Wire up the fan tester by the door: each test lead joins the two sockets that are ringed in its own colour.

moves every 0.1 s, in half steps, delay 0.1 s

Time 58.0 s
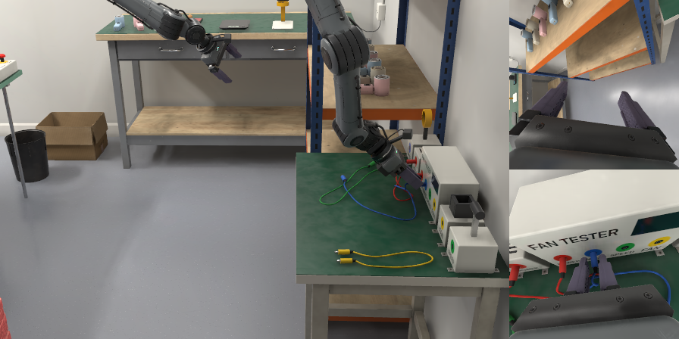C525 R611695638573568494493500400021e548586596 L477644768557571541467566433094e371560749

R494490500
R484480501
R469468508500496500500
R453458524500488500500
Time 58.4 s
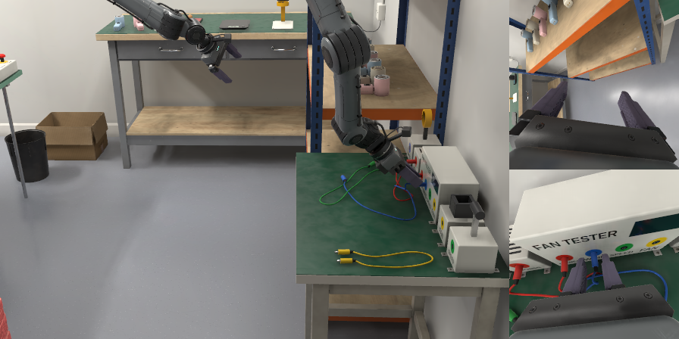C525 R610693638573568494492500400030e548585594 L478644768557571541467566433094e371560749

R436458546501476501500
R424464569501466501500
R421474586500456500500
R428482598499450501500
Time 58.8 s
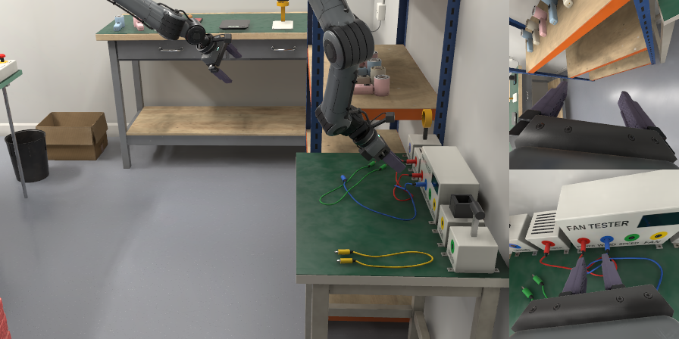C525 R596684647572569507509500400030e548581589 L478644768557571541467566433094e371560749

R454492604499446501500
R481504603500444503500
R513518602500442503500
R537530595500444503500
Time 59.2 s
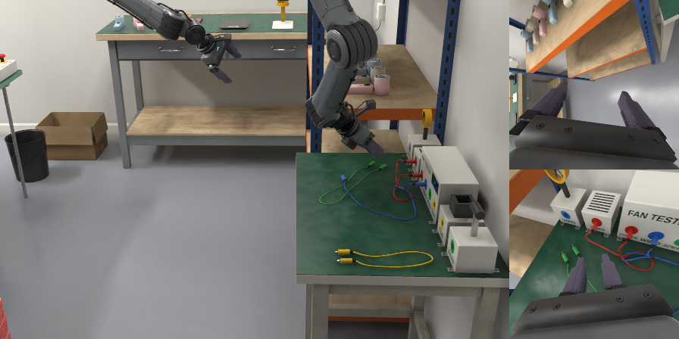C525 R586682670563570534547500412030e551581591 L477644768557571541467566433094e371560749

R547538580500454503500
R543542558499464501500
R528536534499478501500
R514524514500490503500
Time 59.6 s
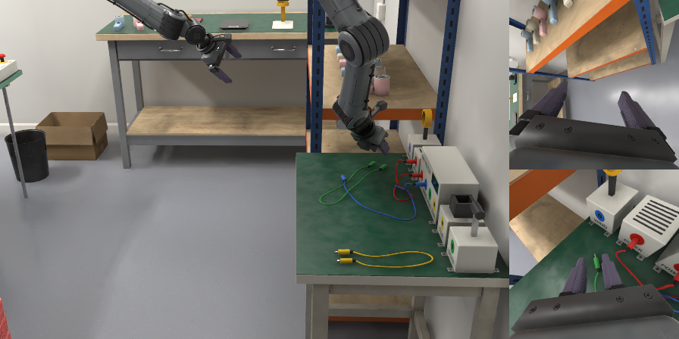C525 R594690687547570553575499434030e559583601 L478644768557571541467566433094e371560749

R506512503
hold
R500500500
hold
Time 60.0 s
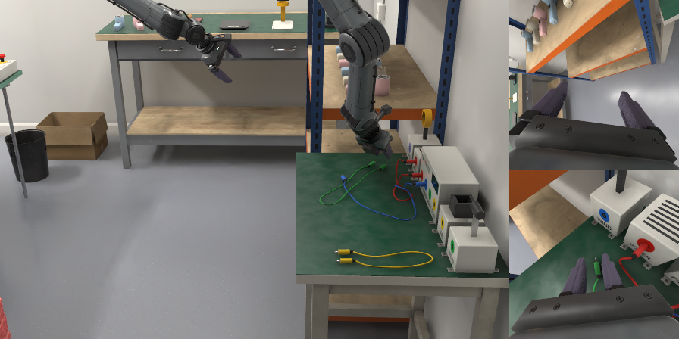C525 R596693689544571555578500437030e560584604 L478644768557571541467566433094e371560749

hold
hold
R499510499500500500495
R499520499
R497532500
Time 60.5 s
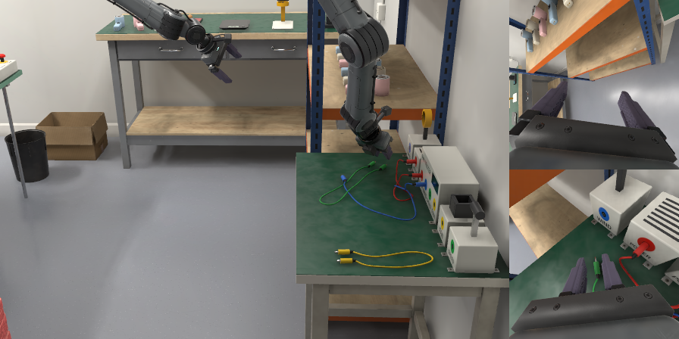C525 R596694689544571555578500437030e560584605 L478644768557571541467566433094e371560749

R500540497
R499538499
R499532499
R500520500499502499500
